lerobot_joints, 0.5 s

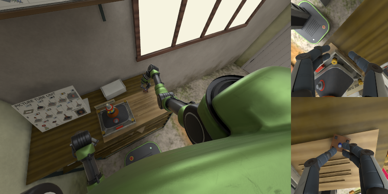R joints 15 33 54 39 -95 81, 646 -297 870, -1 0 -100, -7 -100 0, 12, tips 0 -15 145, 12 14 147, -12 14 147. L joints 1 -25 135 -24 -78 -142, 349 270 938, 0 0 -100, 76 65 0, 46, tips 0 31 145, 12 -31 147, -12 -31 146. Torso joints 694. Base. Camera 95 -30 1685, 47 -23 -85, -43 -90 0
{"right_j1.pos": 14.7, "right_j2.pos": 33.5, "right_j3.pos": 54.5, "right_j4.pos": 39.3, "right_j5.pos": -95.2, "right_j6.pos": 80.8, "right_grip.pos": 10, "right_thumb_x.pos": 0.0, "right_thumb_y.pos": -15.4, "right_thumb_z.pos": 145.0, "right_index_x.pos": 11.5, "right_index_y.pos": 14.3, "right_index_z.pos": 146.6, "right_middle_x.pos": -11.5, "right_middle_y.pos": 13.9, "right_middle_z.pos": 146.6, "left_j1.pos": 1.1, "left_j2.pos": -24.5, "left_j3.pos": 134.7, "left_j4.pos": -24.4, "left_j5.pos": -78.4, "left_j6.pos": -142.4, "left_grip.pos": 36, "left_thumb_x.pos": 0.0, "left_thumb_y.pos": 31.5, "left_thumb_z.pos": 144.9, "left_index_x.pos": 11.5, "left_index_y.pos": -31.5, "left_index_z.pos": 146.6, "left_middle_x.pos": -11.5, "left_middle_y.pos": -30.9, "left_middle_z.pos": 146.2, "t1.pos": 694.4, "forward.pos": 0.0, "left.pos": 0.0, "turn_left.pos": 0.0}

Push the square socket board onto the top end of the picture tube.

{"right_j1.pos": 14.7, "right_j2.pos": 33.9, "right_j3.pos": 49.5, "right_j4.pos": 39.5, "right_j5.pos": -91.3, "right_j6.pos": 77.6, "right_grip.pos": 10, "right_thumb_x.pos": 0.0, "right_thumb_y.pos": -15.3, "right_thumb_z.pos": 144.7, "right_index_x.pos": 11.5, "right_index_y.pos": 14.6, "right_index_z.pos": 146.4, "right_middle_x.pos": -11.5, "right_middle_y.pos": 14.6, "right_middle_z.pos": 146.7, "left_j1.pos": 1.1, "left_j2.pos": -24.5, "left_j3.pos": 134.7, "left_j4.pos": -24.4, "left_j5.pos": -78.4, "left_j6.pos": -142.4, "left_grip.pos": 36, "left_thumb_x.pos": 0.0, "left_thumb_y.pos": 31.5, "left_thumb_z.pos": 144.8, "left_index_x.pos": 11.5, "left_index_y.pos": -31.4, "left_index_z.pos": 146.7, "left_middle_x.pos": -11.5, "left_middle_y.pos": -31.5, "left_middle_z.pos": 146.1, "t1.pos": 694.4, "forward.pos": 0.0, "left.pos": -0.1, "turn_left.pos": 0.0}
